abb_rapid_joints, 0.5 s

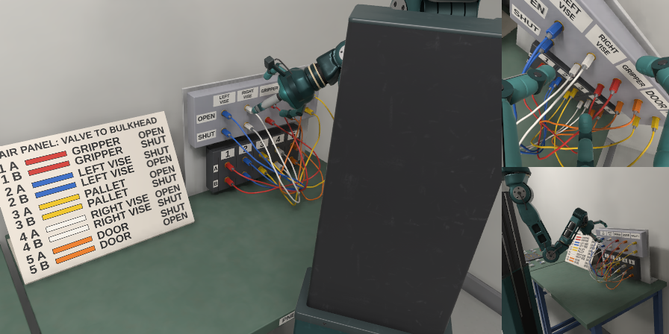R joints -26 10 133 60 -110 69, 374 310 307, 46 66 -60, 87 -46 16, 92, tips 0 -47 153, 60 34 150, -40 23 153. Torso joints 827. Base. Camera -675 63 739, 83 23 -50, 29 -96 5
MoveAbsJ [-26.5,9.7,132.8,59.7,-110.0,69.4], vmax, fine, tool0;
g_MoveTo 91.7;
Set_thumb [0.0,-46.8,152.6];
Set_index [59.7,34.4,150.0];
Set_middle [-40.4,23.3,152.6];
Set_torso [826.8];
Set_base [0.0,0.0,0.0];

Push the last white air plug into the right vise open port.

MoveAbsJ [-20.4,6.3,144.7,67.5,-113.9,76.2], vmax, fine, tool0;
g_MoveTo 76.7;
Set_thumb [0.0,-47.3,152.1];
Set_index [40.7,23.4,153.0];
Set_middle [-40.2,23.5,152.7];
Set_base [-0.2,0.0,0.0];
